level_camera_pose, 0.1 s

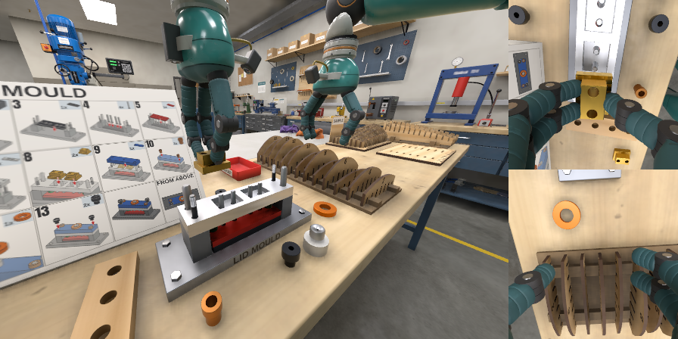R 164 62 391, -1 100 1, -58 -1 82, 68, tips 0 -43 145, 12 42 146, -12 42 147. L -60 57 232, -2 100 1, 61 2 -79, 16, tips 0 17 145, 12 -17 146, -12 -17 146. Base. Head -35 20. Camera 1078, 0 35 94, 100 0 0
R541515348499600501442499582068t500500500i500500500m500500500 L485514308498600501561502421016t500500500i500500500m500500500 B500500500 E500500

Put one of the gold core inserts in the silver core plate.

Rt500499500 L489519311498600502557503418001t500481491i500515494m500515494
